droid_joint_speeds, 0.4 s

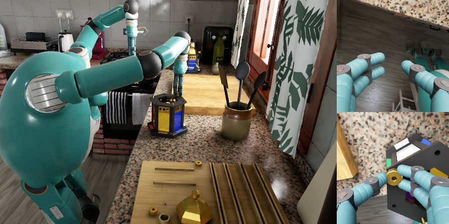R joints 116 17 -71 55 -80 98 -8, 508 92 168, 0 1 -100, -31 -95 0, 13, tips 0 -16 144, 12 14 146, -12 14 146. L joints 103 108 -53 118 -56 112 -46, 299 370 281, 0 0 -100, 1 -100 0, 24, tips 0 21 146, 12 -20 146, -12 -20 147. Torso joints 465. Base. Camera 302 -1084 580, 12 91 -40, 99 -12 3

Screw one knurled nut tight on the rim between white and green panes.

[-0.01, -0.01, -0.01, -0.01, 0.01, 0.00, 2.08, 1.00, 0.000, 0.000, 0.000, 0.000, 0.000, 0.000, 0.000, 0.000, 0.000, -0.01, 0.00, -0.01, 0.00, -0.01, -0.01, 0.00, 0.81, 0.000, 0.000, 0.000, 0.000, 0.000, 0.000, 0.000, 0.000, 0.000, 0.002, 0.000, 0.000, 0.000]
